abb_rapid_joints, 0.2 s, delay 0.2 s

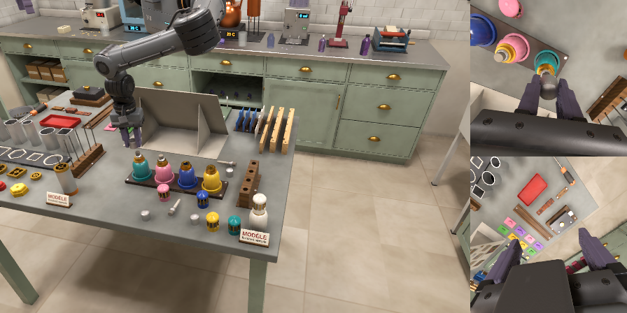R joints -12 137 12 101 -73 43 119, 425 -459 493, 0 0 -100, 0 -100 0, 94. L joints 91 50 -112 115 -71 -8 21, 406 254 165, 0 0 -100, 74 -67 0, 28. Torso joints 754. Base. Camera 768 1131 751, -56 -58 -59, -72 69 0
T_ROB_R: MoveAbsJ [-12.3,136.9,12.1,101.5,-73.3,43.3,118.6], vmax, fine, tool0;
T_ROB_R: g_MoveTo 94.0;
T_ROB_L: MoveAbsJ [90.9,50.4,-111.5,115.0,-70.8,-8.5,21.3], vmax, fine, tool0;
T_ROB_L: g_MoveTo 28.2;
Set_torso [753.6];
Set_base [0.0,0.0,0.0];

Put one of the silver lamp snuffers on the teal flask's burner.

T_ROB_L: MoveAbsJ [90.6,50.8,-111.4,116.5,-70.8,-8.7,21.5], vmax, fine, tool0;
T_ROB_L: g_MoveTo 24.4;
Set_base [-0.1,0.2,0.0];
